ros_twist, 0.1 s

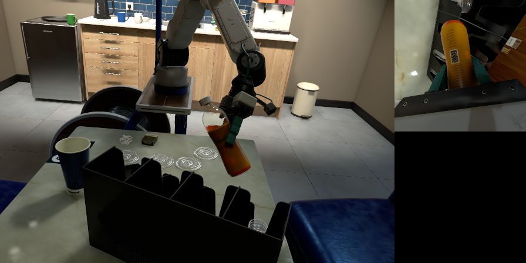R 443 -810 223, -28 -66 -69, 28 -75 60, 51. Camera 356 -1478 576, 2 90 -44, 100 2 8

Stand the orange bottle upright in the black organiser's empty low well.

twist: {linear: {x: 0.010, y: -0.124, z: 0.024}, angular: {x: 0.36, y: 0.87, z: 0.82}}
gripper: {position: 0.040}
